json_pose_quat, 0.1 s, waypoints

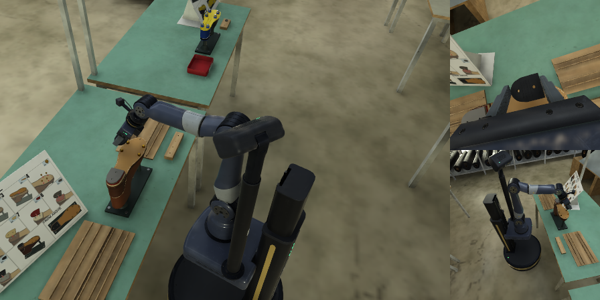R 525 41 252, 53 11 -84, 23 -97 1, 61. Base. Camera -262 831 1318, 28 -64 -72, -88 -48 8
{"arm": {"position": [0.525, 0.041, 0.252], "rotation": [0.027, -0.953, -0.110, -0.279], "gripper": 0.061}, "base": [0.000, 0.000, 0.000]}

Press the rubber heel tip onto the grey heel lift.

{"arm": {"position": [0.510, 0.067, 0.257], "rotation": [0.021, -0.956, -0.080, -0.280], "gripper": 0.055}}
